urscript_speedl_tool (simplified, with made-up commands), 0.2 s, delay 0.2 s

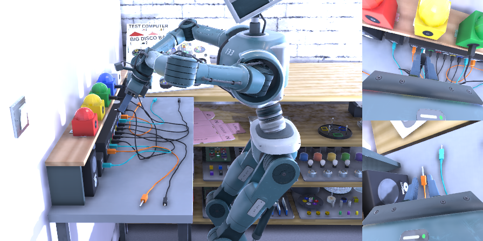R -201 721 2032, -7 86 51, 99 10 -4, 24. L -214 588 1522, -51 86 1, 3 0 100, 12. Base. Camera 780, -1 39 92, 100 1 0

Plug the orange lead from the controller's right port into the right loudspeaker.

right: speedl(in_tool([0.000, 0.000, 0.000, 0.00, 0.00, 0.00]), a=5)
right: rq_move(200)
left: speedl(in_tool([0.050, -0.001, 0.030, 0.00, 0.00, 0.00]), a=5)
left: rq_move(255)
set_base([0.000, 0.000, 0.00])
